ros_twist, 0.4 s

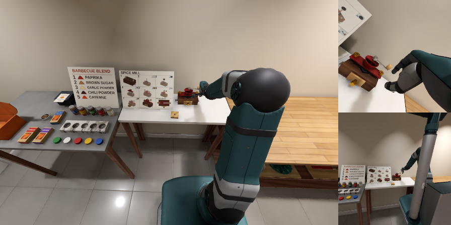R 676 -44 204, 37 -3 -93, 93 -9 37, 16, tips 15 25 125, 15 69 126, 7 43 74. Base. Head 0 49. Camera 18 173 747, 66 0 -75, 0 -100 0

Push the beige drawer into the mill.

finished: true
